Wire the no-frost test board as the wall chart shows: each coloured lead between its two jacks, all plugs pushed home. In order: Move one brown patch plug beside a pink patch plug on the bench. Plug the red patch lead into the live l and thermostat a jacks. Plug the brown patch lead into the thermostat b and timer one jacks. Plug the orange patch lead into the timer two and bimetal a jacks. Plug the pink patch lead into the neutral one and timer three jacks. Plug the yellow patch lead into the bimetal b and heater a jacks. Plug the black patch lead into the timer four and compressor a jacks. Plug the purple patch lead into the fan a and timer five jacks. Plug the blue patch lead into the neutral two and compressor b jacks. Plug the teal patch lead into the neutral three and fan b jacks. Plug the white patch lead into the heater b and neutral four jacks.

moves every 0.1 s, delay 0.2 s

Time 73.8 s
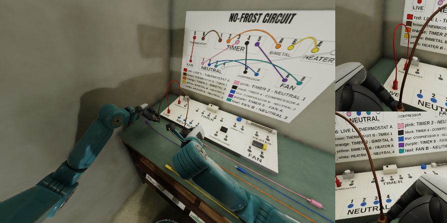C541 R519596328465571562587500549001t516535625i516557627m506545564e566606260 L488596349571571505508500400001t515464625i516442626m507455564e415600274

hold
hold
hold
hold
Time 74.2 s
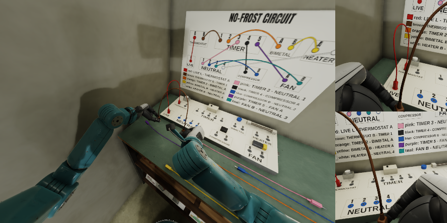C541 R519596328465571562587500549001t516535625i516557627m506545564e566606260 L488596349571571505508500400000t515464624i516441626m507455564e415600274

hold
hold
R509500520500500499500 L506500509500499500500
R517500540500500498500 L513500518
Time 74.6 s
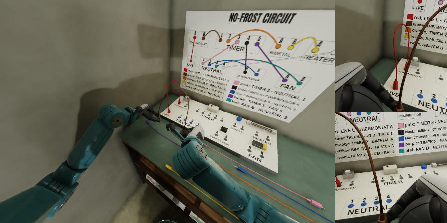C541 R519596328465571562587500549001t516535625i516557627m506545564e566606260 L488596349571571505508500400000t515463624i516441626m507455564e415600274

R522501551500499497500t501509497i502490497e513487519 L517500524500498500500
R522500551501499497500t501511496i502489496e514485520 L518500525
R524499550t501512496i502488495m500500499e513485518 L520500529500497500500
R526499549501500499500t501514496i502486495e510486517 L524500534500496500500t501491497i502511496
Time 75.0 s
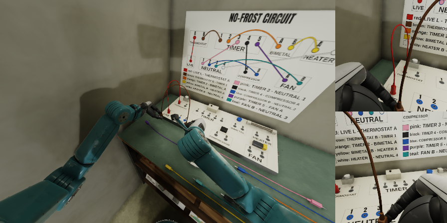C541 R524596341467572561587498550001t516535625i516557627m506545564e569603265 L492596355570571506509499400000t515463624i516441626m507455564e420599278

R527501548t501515495i502485494e509485516 L527500539501496500500t501490497i502512496m500500499
R527503547t501516494i503484494e508485516 L529500540501496500500t501488496i502513495e525477528
R525507544i503483494e506486514 L528499538t502486495i503514495e518470530
R523512541t501515495 L524500536501497500500t502485495i503515495m500500499e519471526
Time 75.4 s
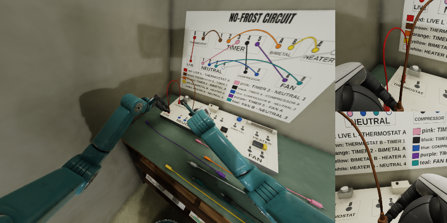C541 R534597361468572562587496550001t516536625i516557626m506545563e573597272 L502597369570571509513499401000t515464624i516442626m507455564e432594287

R520517537 L519499530t502484495i503516495e521477519
R518520532 L515499523
R515520526 L511500516500499500500i501516494
R512518522 L508500511i502518493
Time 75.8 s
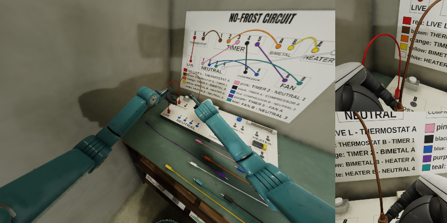C541 R544601378468572562587496550000t515536624i516557626m506545563e575591277 L512597384570571512517500401000t515463624i517442626m507455563e440583298

R510515519500500500500 L505500507t502487496i502516494
R509513516 L503500505t501491497i501511496
R505508510 Lt501492498i500509497
Lm500500501
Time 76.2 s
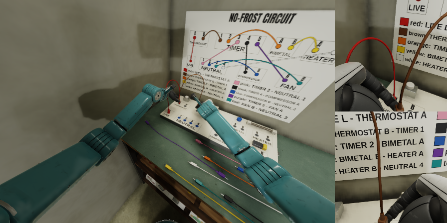C541 R549608387468572562587496550000t515536624i516557626m506545563e573588280 L515596389570571512517499401000t515463624i517442626m507455563e445579300

Rt502511497i502488496
Rt501507498i501492497
Rt501508497
Rm500500501
